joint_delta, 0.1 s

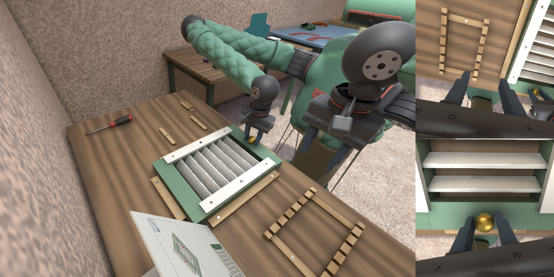R joints 109 36 -100 129 -78 81 -108, 550 -32 55, 0 0 -100, 32 -95 0, 35. L joints 126 52 -103 117 116 -94 69, 631 217 238, 0 0 -100, 9 -100 0, 51. Torso joints 465. Camera 990 320 532, -42 -62 -67, -84 54 3

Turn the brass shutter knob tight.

R490500510500496508327465
